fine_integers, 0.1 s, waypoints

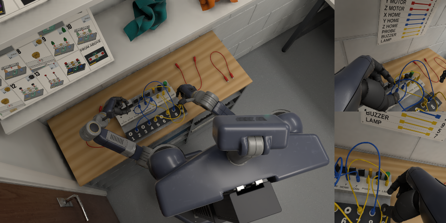R 422 44 167, 1 38 -93, 100 -3 0, 12, tips 15 28 125, 15 66 126, 6 43 74, -10 40 66, -22 40 59. L 421 298 260, -2 -72 -69, -100 2 0, 12, tips 15 -28 124, 15 -66 125, 7 -43 74, -10 -40 66, -22 -39 59. Base. Camera -40 253 1444, 31 -10 -95, -29 -96 1
42217,4355,16652,-20358,-19819,-3993,1177,1506,2803,12460,1505,6615,12559,584,4345,7378,-1031,4045,6633,-2163,3953,5927,42110,29823,25955,17237,-17673,7348,1190,1500,-2792,12416,1535,-6615,12543,651,-4349,7389,-982,-4028,6596,-2157,-3871,5933,0,0,0

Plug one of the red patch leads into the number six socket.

46182,1414,15305,-19052,-23157,-1623,1157,1549,2863,12479,1481,6575,12455,664,4282,7381,-1034,4046,6631,-2096,3965,5873,42098,29852,25946,17269,-17592,7382,1193,1508,-2783,12418,1434,-6688,12525,640,-4321,7337,-988,-4028,6610,-2097,-3946,5890,-9,22,3
